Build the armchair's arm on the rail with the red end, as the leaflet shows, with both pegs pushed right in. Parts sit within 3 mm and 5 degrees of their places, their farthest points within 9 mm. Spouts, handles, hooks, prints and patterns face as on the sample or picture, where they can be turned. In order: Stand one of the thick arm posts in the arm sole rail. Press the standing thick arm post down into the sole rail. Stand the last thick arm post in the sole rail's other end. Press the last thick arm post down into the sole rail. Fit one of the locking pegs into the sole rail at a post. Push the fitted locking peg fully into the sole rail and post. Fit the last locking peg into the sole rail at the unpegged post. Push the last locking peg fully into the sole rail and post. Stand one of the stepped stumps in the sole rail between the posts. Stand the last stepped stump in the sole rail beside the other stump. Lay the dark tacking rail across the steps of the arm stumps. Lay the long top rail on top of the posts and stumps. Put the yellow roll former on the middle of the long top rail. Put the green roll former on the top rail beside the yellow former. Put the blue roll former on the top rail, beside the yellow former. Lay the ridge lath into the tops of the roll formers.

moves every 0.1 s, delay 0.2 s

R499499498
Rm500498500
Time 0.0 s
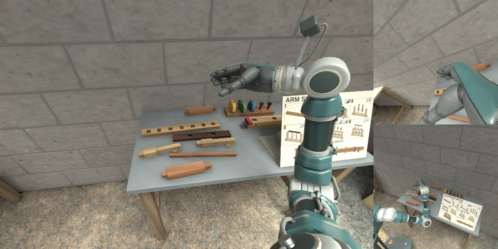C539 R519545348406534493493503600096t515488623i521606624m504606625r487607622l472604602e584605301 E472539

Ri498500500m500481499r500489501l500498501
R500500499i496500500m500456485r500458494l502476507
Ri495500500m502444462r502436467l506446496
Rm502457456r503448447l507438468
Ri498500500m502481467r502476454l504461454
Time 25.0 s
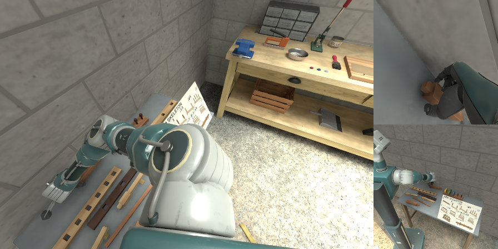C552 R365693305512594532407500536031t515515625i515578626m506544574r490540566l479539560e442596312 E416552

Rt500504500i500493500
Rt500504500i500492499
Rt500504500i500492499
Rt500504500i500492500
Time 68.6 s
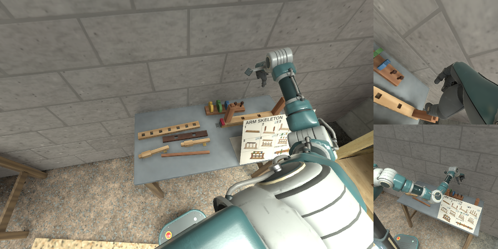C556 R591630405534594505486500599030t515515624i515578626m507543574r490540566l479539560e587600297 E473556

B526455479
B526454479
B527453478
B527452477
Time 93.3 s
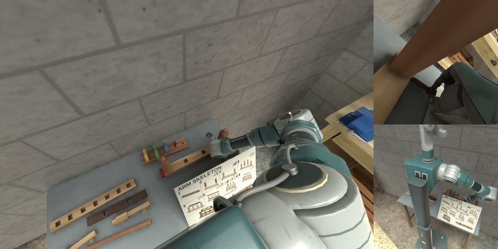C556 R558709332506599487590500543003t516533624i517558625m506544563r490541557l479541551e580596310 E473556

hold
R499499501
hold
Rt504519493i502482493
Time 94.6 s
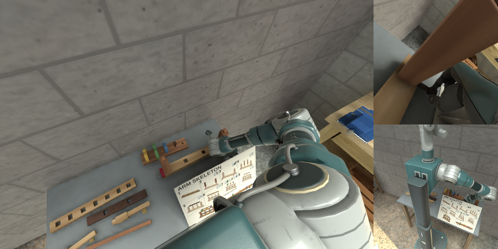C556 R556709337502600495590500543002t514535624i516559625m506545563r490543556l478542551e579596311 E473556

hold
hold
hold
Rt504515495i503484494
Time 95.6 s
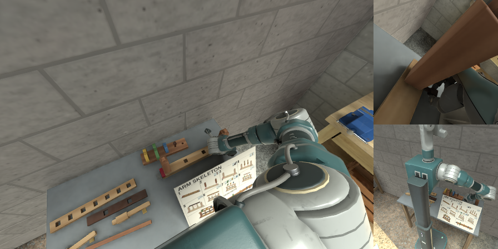C556 R555709339501600497590500543005t514533624i515561626m506545563r490543556l478542551e578596311 E473556

Ri500508499r500499504l500499502
Ri500506500m500499508r500498507l501498505
Rm500499507l500500504
R501500496499500499500m500500506r500500504l501499503
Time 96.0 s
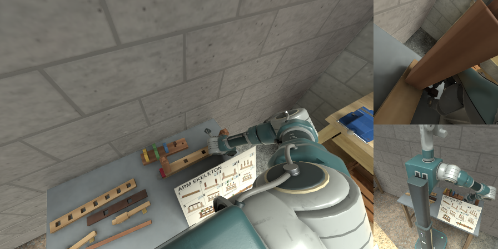C556 R555709339501600497590500543015t515526624i515569625m506544566r490542559l478540553e579596311 E473556

R504500491496499498500m500500502r500500502l500500502
R505500488494498497500m500501502r500500502
R505499489492498496500l500500502
R501499489492498496500
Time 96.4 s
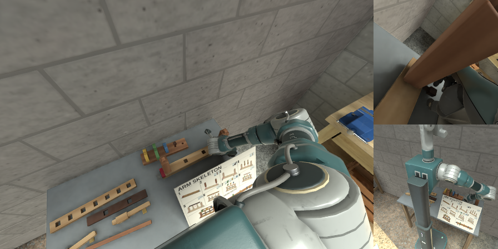C556 R556709336504600492590500545017t515524624i515570626m506543573r490541564l478539557e579596311 E473556

R497499490494498497500r500500501
R492499490496499498500l501500501
R488499490
R488500493
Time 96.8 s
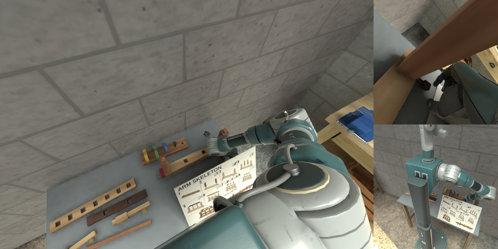C556 R557709332509598483588500547017t515524624i516570626m506544574r490541566l478539559e577597312 E473556

R494500496
hold
hold
R498498502503499502500
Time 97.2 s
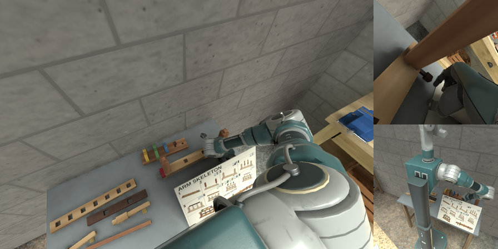C556 R553709330509598482588500547017t515524624i516570626m506544574r490541566l479539559e576598312 E473556

R496497504506499504500
R495498505507500504500
R495499505507500504500
R495499506507500504500
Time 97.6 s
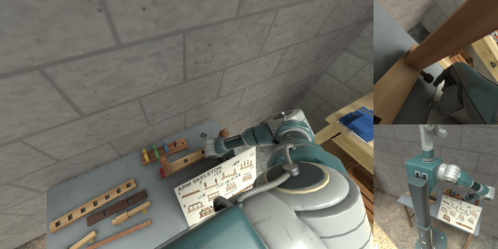C556 R552708332505599489588501547017t515524624i516570626m506544574r490541566l479539559e577597311 E473556

R494499508506500503500i500499500e499498502
R493499510505500502500
R493499512505499502500i501498500
R493499512505499503500
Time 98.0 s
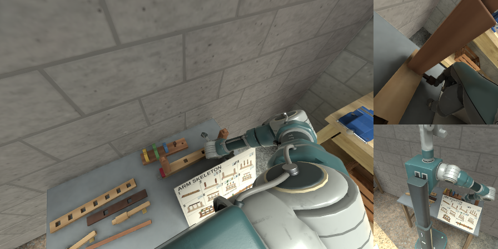C556 R550708335501600496588501547018t515524624i514571626m506544574r490541566l479539559e577597312 E473556

R493499511505500503500
R495499507
R496499505502499501500i501498500
hold
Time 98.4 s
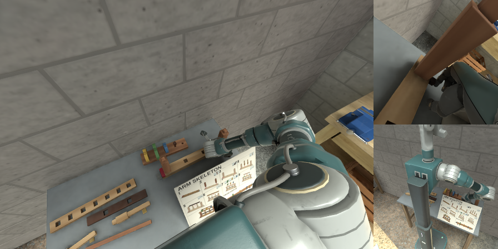C556 R548708338498600502589501547017t515524624i514570626m506544574r490541566l479539559e577598312 E473556

Ri502497499
R497499504500499500500
R499498499498499496500
R502497494495499493500
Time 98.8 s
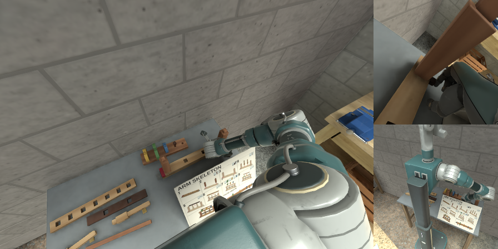C556 R548708338499600502588500547017t515524624i515569625m506544574r490541566l479539559e577598312 E473556

R505491490492499491500
R506484488491500492500i500499500
R504476491492500495500i499501501
R503470495493500498500
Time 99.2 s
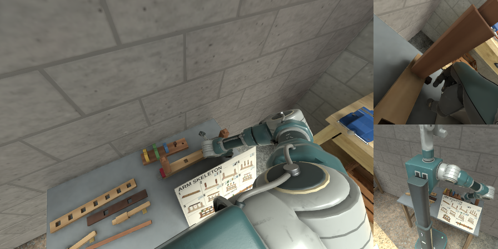C556 R551704334509599493588495547016t515524624i516568625m506544574r490541566l479539559e577597312 E473556

R502465498493500499500i499501500e513477505
R501461499493501499500e514475505
R500457499493501499500e515475502
R500453498493500500500e517474499
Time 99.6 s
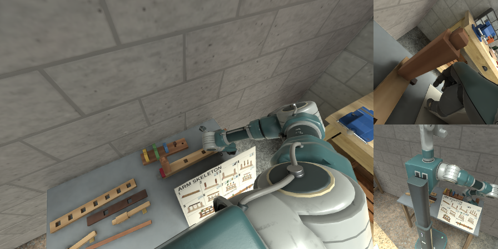C556 R552690333512598482588498547017t515524624i515569625m506544574r490541566l479539559e582587314 E473556

R500451498
R499451500
R496453506
R492458513
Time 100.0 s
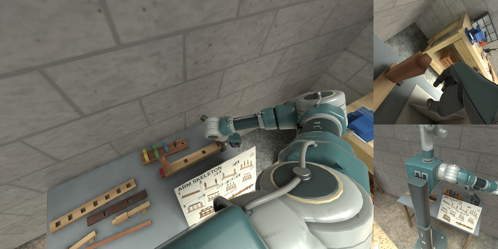C556 R552669333511597476588501548017t515524624i515569625m506544574r490541566l479539559e590577313 E473556

R490470517
R491481516
R494491510
hold
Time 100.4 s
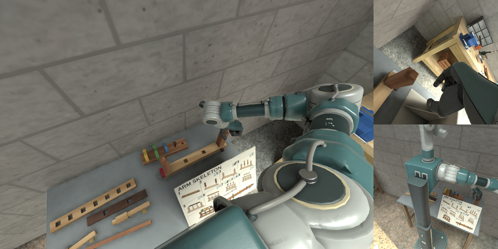C556 R548655340512596476588501548017t515524624i515569625m506544574r490541566l479539559e590573314 E473556

hold
hold
hold
R494504507
